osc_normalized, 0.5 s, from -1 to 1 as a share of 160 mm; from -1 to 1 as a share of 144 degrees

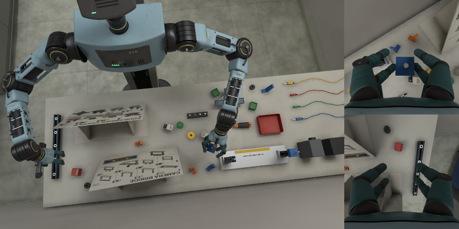R 461 -398 242, 12 -1 -99, -1 -100 0, 59, tips 19 -38 131, 19 37 131, -19 38 131, -19 -37 131. L 495 342 187, 54 -20 -82, -49 -86 -12, 49, tips 18 33 131, 19 -33 131, -19 -18 129, -19 34 133. Base. Camera 564 125 1315, -23 3 -97, 11 99 1

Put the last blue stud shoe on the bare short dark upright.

[0.000, 0.002, 0.001, 0.000, 0.000, 0.000, -0.05, 0.000, 0.000, 0.000, 0.000, 0.000, 0.000, 0.000, 0.000, 0.000, 0.000, 0.000, 0.000, 0.062, 0.432, 0.018, -0.004, -0.035, 0.184, 0.12, 0.000, 0.000, 0.000, 0.000, 0.000, 0.000, 0.000, 0.000, 0.000, 0.000, 0.000, 0.000, 0.000, 0.000, 0.000]
